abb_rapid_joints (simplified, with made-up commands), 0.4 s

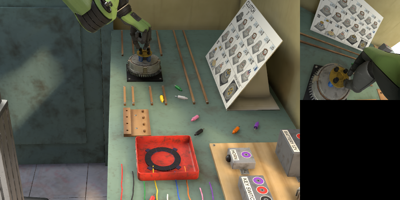R joints -2 38 90 -100 104, 352 -510 123, -3 -4 -100, -29 -96 5, 4, tips 16 33 124, 16 60 125, 7 44 66, -10 42 59. Torso joints 918. Base. Camera -1148 -604 814, 85 3 -53, 5 -100 3
MoveAbsJ [-1.8,38.2,90.3,-100.3,103.8], v10, fine, tool0;
g_MoveTo 3.7;
Set_thumb [16.1,33.4,123.7];
Set_index [15.6,60.1,124.7];
Set_middle [6.5,44.1,66.0];
Set_ring [-10.0,41.6,58.7];
Set_torso [918.3];
Set_base [0.0,0.0,0.0];

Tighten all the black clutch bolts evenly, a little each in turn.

MoveAbsJ [-11.6,42.8,97.6,-77.4,64.7], v300, fine, tool0;
g_MoveTo 5.7;
Set_thumb [15.4,32.2,124.2];
Set_index [15.0,61.1,125.1];
Set_middle [6.5,43.6,71.8];
Set_ring [-10.0,40.0,65.3];
